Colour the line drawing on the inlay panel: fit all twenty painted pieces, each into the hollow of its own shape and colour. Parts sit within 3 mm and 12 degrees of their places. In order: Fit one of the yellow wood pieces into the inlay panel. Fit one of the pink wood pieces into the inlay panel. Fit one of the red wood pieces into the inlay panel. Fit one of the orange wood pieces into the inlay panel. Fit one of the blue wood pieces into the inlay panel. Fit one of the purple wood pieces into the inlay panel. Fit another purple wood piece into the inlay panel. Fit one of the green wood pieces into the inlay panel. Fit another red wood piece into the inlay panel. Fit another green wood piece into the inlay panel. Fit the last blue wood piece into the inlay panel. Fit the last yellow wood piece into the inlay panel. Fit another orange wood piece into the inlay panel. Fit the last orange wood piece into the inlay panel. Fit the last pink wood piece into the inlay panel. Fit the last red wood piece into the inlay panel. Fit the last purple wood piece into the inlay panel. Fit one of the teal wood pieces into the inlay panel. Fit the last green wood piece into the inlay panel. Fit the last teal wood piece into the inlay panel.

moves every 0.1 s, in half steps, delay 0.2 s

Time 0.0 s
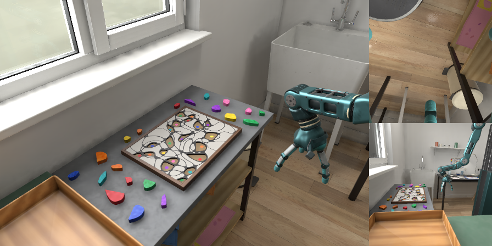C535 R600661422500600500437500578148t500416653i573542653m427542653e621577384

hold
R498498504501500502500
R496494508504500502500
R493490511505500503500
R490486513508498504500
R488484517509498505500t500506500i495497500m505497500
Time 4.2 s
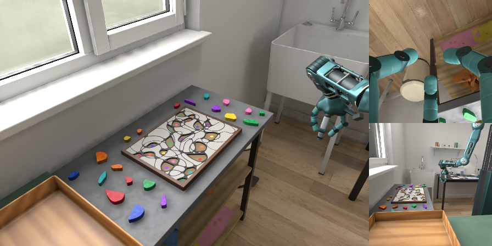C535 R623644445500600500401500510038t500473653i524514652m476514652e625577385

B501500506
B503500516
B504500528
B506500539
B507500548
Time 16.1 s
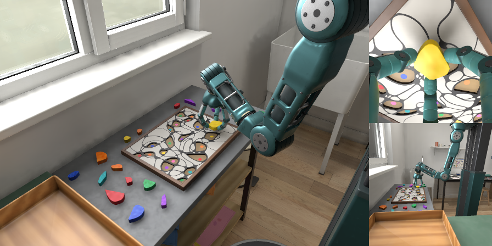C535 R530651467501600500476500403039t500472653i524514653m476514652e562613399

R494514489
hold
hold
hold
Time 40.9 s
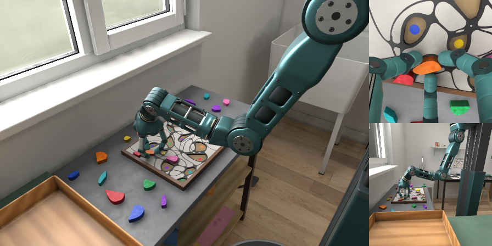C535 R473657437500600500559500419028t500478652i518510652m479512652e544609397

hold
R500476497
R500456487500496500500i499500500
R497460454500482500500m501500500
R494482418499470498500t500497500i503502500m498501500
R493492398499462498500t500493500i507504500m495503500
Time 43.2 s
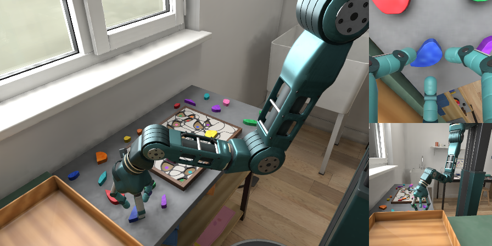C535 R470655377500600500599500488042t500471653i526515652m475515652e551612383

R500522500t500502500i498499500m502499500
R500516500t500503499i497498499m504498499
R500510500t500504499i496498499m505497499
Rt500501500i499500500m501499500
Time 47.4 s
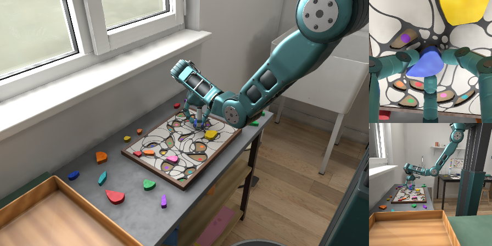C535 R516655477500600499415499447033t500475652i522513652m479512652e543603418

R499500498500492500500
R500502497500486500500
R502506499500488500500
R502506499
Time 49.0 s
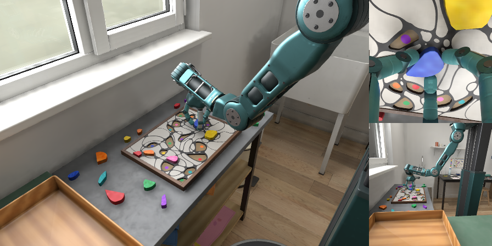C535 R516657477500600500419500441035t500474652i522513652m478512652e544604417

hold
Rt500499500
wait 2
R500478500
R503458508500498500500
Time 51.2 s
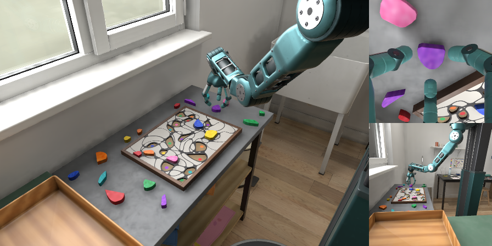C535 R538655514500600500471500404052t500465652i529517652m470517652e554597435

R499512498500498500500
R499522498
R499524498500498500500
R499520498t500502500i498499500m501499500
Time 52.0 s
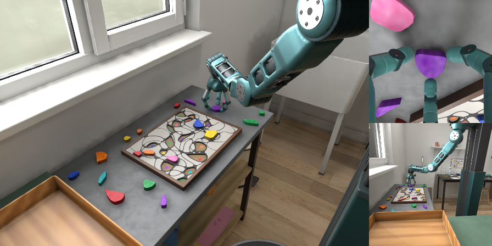C535 R538660514500600499472500404048t500467652i527516652m472516652e554597435

Rt500500501i500500501m500500501
Rt500503501i496498500m504498500
Rt500503501
Rt500505500i496498500m504498500
Rt500502499i497498499m503498499
Rt500503498i496498498m504498498
hold
Rt500503499
hold
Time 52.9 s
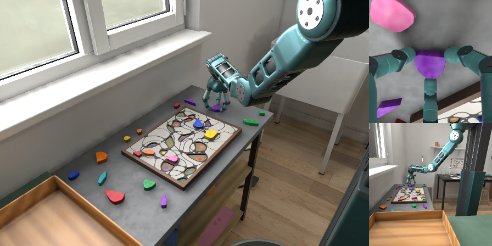C535 R538661514500600500472500404043t500470652i525514652m475515652e554597435

hold
R499472498
R495448491500498500500
R479446461500494500500
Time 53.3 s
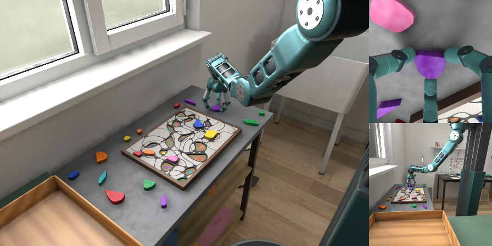C535 R538660514500600499472499404043t500470652i525514652m475515652e554597435

R462462426500488500500
R448476406500484500500
R443488399500480500500
R445498398497480500500
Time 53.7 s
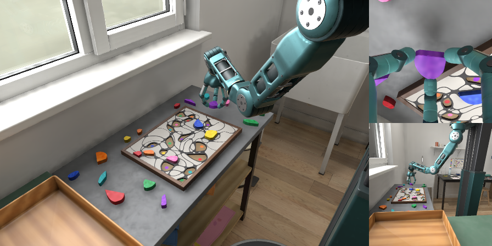C535 R533650504500600500478500403043t500470652i525514652m475515652e554601428

R445502398497478500500
R445500401497476500500
R445500398498474501500
R445502398498474501500
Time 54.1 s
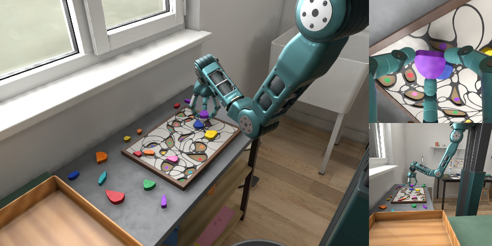C535 R521649482500600500493500400043t500470652i525514652m475515652e554608413

R445502398498472501500
R445500401497470500500
R445500401497468500500
R445500401498468501500
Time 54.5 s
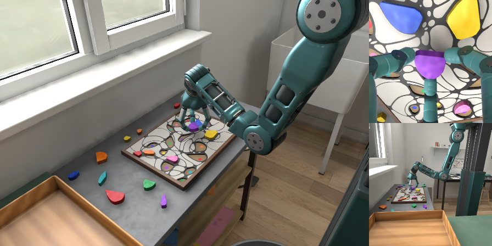C535 R510649461500600500513500401043t500470652i525514652m475515652e556612401

R445500401498468501500
R446502400498466501500
R447504404498466501500
R454508416498470501500
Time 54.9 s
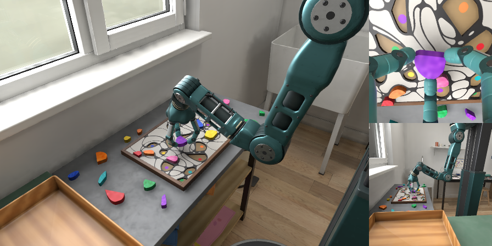C535 R498649440500600500536500407043t500470652i525514652m475515652e558613393

R461514431498476501500
R474518454498484501500
R485516474498492501500
R493510488498496501500
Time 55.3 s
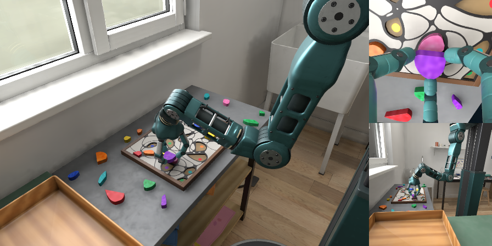C535 R489651423500600500554500416043t500470652i525514652m475515652e559613390

hold
hold
hold
R498504501
R498508501
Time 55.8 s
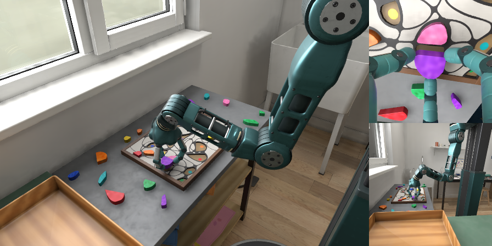C535 R488653421500600500556500417043t500470652i525514652m475515652e559613389

R501512502
R501512502
R500508500
R500506500
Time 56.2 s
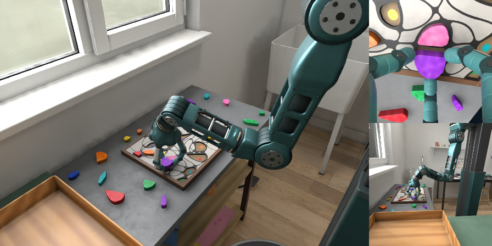C535 R488655421500600499556500417043t500470652i525514652m475515652e559613389

hold
hold
R500502500
hold
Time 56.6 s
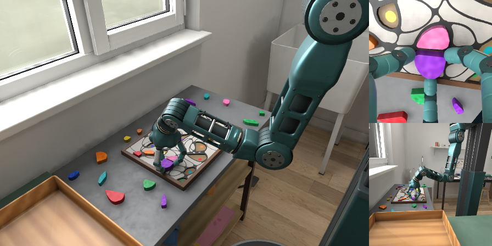C535 R488656421500600499556500417043t500470652i525514652m475515652e560613389

hold
hold
Rt500501500i498499500m502499500
Rt500501500i499500500m501500500
Rt500499500i501500500m499501500
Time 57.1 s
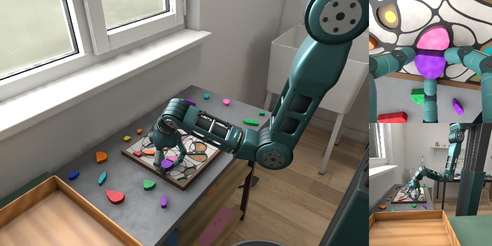C535 R488656421499600499556500417043t500470652i525514652m475515652e560614389

Rt500498500i501501500m498501500
Rt500497500i502501500m498501500
Rm498501500
Rt500499500m498501500
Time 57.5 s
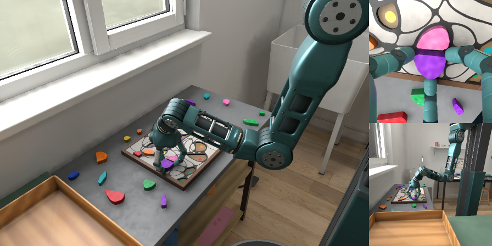C535 R488656421499600499556500417045t500468652i526515652m474515652e560614389

Rm498501500
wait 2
R500484500
R500468497502498499500
R499466480500492500500i502501500
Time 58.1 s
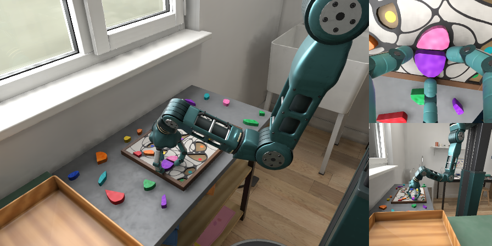C535 R488656421499600499556500417049t500466653i528516653m471517652e560614389

R499474460500486500500t500503500i497498500m501499501
R500484442500478500500t500509500i492496500m506496501
R498492430500474500500t500512500i490494500m510494500
R499498424499470498500t500505500i495497500m509495500
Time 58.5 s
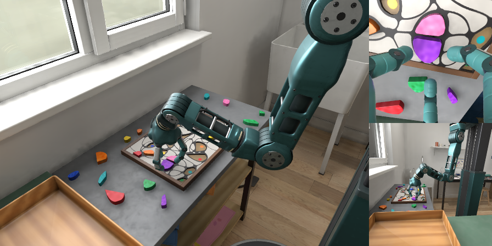C535 R488650417500600500561500420050t500467652i528516653m471517652e560614388

R499500424499470498500t500505500i496498500
R497504426498470501500t500503499i496498499m503498499
R500508429498472501500t500507498i492495497m506496497
R500512436499474498500t500501499i498499499m502499499
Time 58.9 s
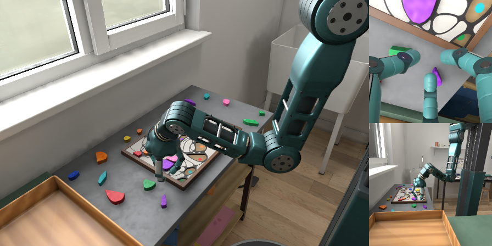C535 R488649401500600500576500435030t500476653i520511653m480511653e563614386

R499516447499478498500t500499501i502501501m499500501
R497522461498484501500
R499522473498488501500
R500514487
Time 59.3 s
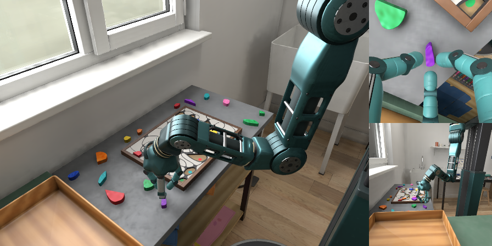C535 R487652388500600500587500450022t500480652i516509651m484510651e565614385

hold
R500500500
hold
R500502500
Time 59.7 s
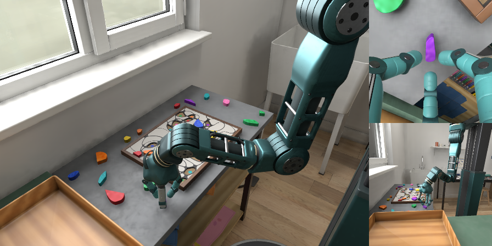C535 R487655384500600500589500455026t500479653i518510653m482510653e566614385

R500512500
R500522500
R500524500
R500522500t500503500i498499500m502499500
R500516500t500504499i495497498m505497498
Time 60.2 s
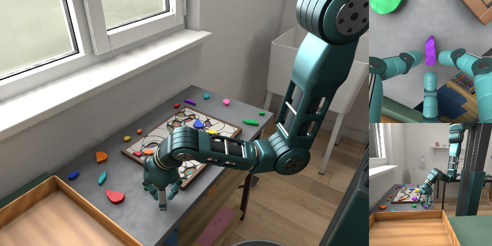C535 R487658384500600500589500455026t500479653i518510653m482510653e567614385

R500508500t500502500i498499500m502499500
R500504500
hold
hold
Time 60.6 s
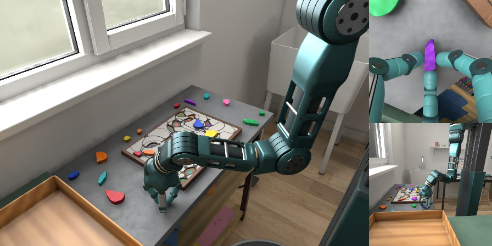C535 R487660384500600500589500455019t500482652i515509652m485509652e567614385

Rt500503500i497499500m502499500
Rt500505500i495497500m505497500
Rt500505500
Rt500501499i499499499m501499499
Rt500504498i495497497m505497497
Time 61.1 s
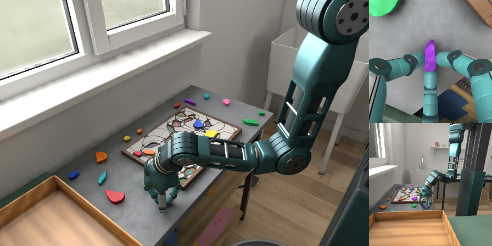C535 R487661384500600500589500455016t500484653i514508653m486508653e568614385

hold
Rm504498498
hold
hold
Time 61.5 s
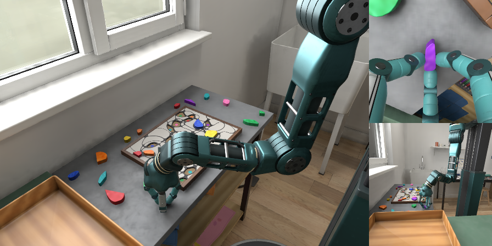C535 R487661384500600500589500455015t500484653i514508653m487507652e568614385

R500474500500502500500
R502450503500508500500
R508446519500536500500
R515458534500566500500
R518472545499582498500
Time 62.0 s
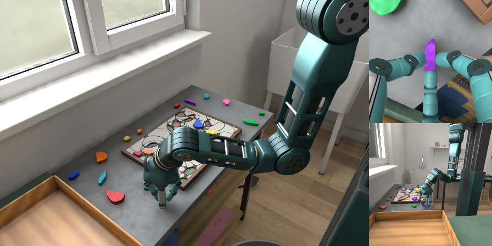C535 R488656384500600500588500453015t500484653i514508653m487507652e567614385

R519486546500586497500
R519494546500590497500
R516496546502588499500
R502496554502586506500
